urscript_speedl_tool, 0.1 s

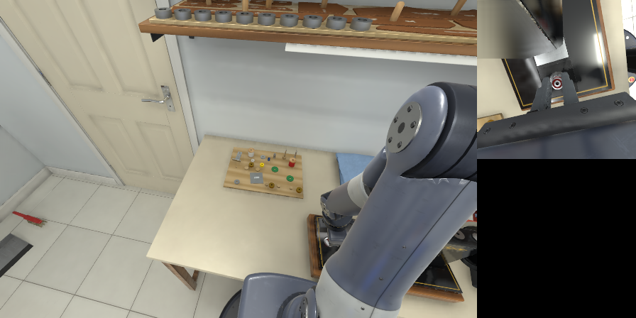R 318 670 245, 28 96 -5, -16 0 -99, 19. Base. Camera 766, 0 74 67, 100 0 0

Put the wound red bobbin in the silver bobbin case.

speedl(in_tool([-0.018, 0.000, 0.027, 0.00, 0.00, 0.00]), a=5)
rq_move(220)
set_base([0.000, 0.000, 0.00])
